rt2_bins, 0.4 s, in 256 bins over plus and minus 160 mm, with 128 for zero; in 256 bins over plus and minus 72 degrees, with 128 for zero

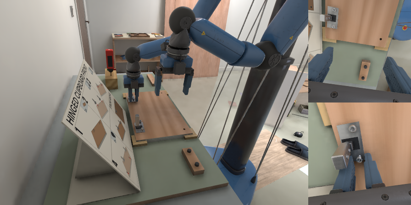R 576 -164 55, 0 -1 -100, -99 14 0, 21. L 515 112 220, 3 -4 -100, -99 16 -3, 94. Base. Camera 790 597 483, -35 -80 -49, -93 37 4

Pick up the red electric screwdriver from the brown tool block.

0 132 118 178 128 122 128 166 128 128 128 128 128 128 0 128 128 128
